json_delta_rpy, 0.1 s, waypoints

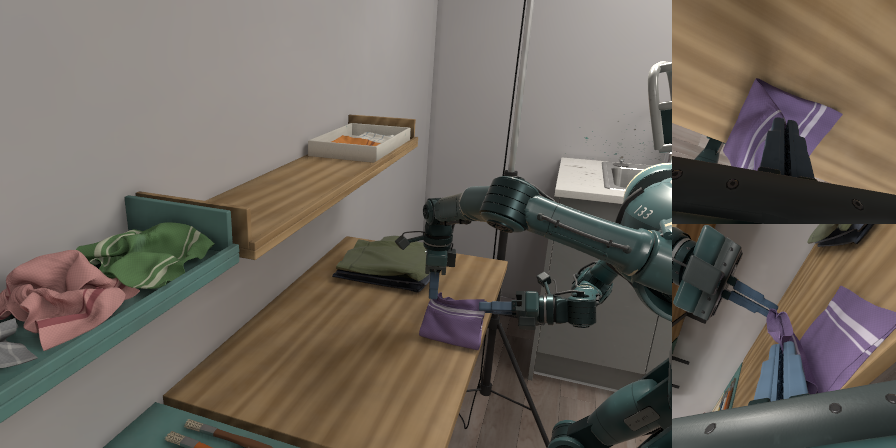R 402 10 886, 99 8 -14, -4 -71 -70, 3. L 525 16 901, 0 0 -100, 25 -97 0, 3. Base. Camera 243 1227 1509, 38 -86 -33, -91 -41 1

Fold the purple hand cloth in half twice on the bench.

{"right": {"position": {"x": 2.0, "y": -20.9, "z": -15.7}, "rotation": {"roll": 11.4, "pitch": 1.6, "yaw": -2.0}, "grip": 0.00}, "left": {"position": {"x": 2.7, "y": -19.1, "z": -12.9}, "rotation": {"roll": 0.0, "pitch": 0.0, "yaw": 9.4}, "grip": 0.05}, "base": {"forward": 0.4, "left": 0.0, "turn_left": 0.0}}
